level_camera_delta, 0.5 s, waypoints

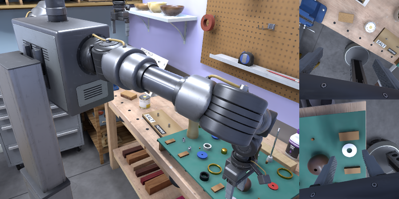R 288 613 535, 1 100 0, -80 1 -60, 56. L -170 258 1373, 0 100 0, 72 0 -69, 110. Base. Camera 725, 0 45 89, 100 -1 0

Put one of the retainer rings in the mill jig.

R499541501500500500499 B500500500
